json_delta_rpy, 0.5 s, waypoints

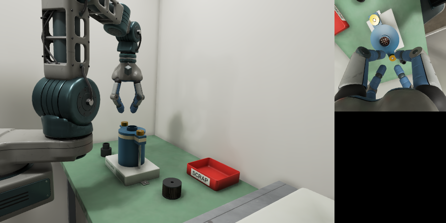R 460 4 230, 0 0 -100, -11 99 0, 39, tips 0 -29 157, 29 0 157, 0 28 157, -29 0 157. Base. Camera -60 -621 375, 75 63 -19, 65 -76 5

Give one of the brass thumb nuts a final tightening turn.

{"arm": {"position": {"x": 5.7, "y": 19.9, "z": -37.4}, "rotation": {"roll": 0.2, "pitch": -0.3, "yaw": 46.5}, "thumb": {"thumb_x": 0.0, "thumb_y": 0.2, "thumb_z": 0.1}, "index": {"index_x": 0.2, "index_y": 0.0, "index_z": 0.0}, "middle": {"middle_x": 0.0, "middle_y": 0.1, "middle_z": 0.0}, "ring": {"ring_x": -0.1, "ring_y": 0.0, "ring_z": 0.0}}, "base": {"forward": 0.1, "left": 0.0, "turn_left": 0.0}}
